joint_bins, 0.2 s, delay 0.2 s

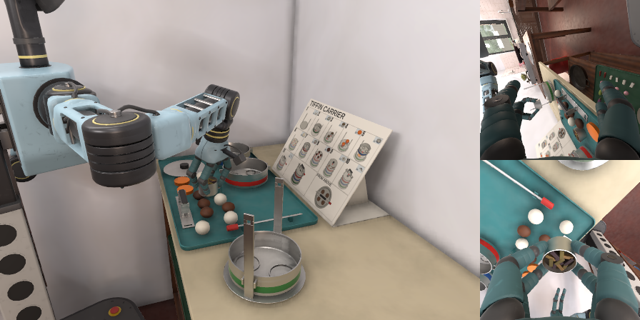R joints 88 95 -87 128 -76 86 17, 333 -318 150, -5 24 -97, -96 -26 -1, 31, tips 19 -24 130, 19 23 131, -19 23 130, -19 -24 130. L joints -25 7 -10 140 69 -100 -79, 218 5 107, -20 -88 -42, 27 36 -89, 112, tips 19 66 131, 19 -66 131, -19 -66 131, -19 66 131. Torso joints 642. Base. Camera -61 -971 523, 56 74 -38, 79 -61 -1

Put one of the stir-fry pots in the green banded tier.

130 131 123 102 126 136 86 38 128 128 128 128 128 128 128 128 128 128 128 128 128 128 128 127 128 128 127 255 128 128 128 128 128 128 128 128 128 128 128 128 129 128 128 128
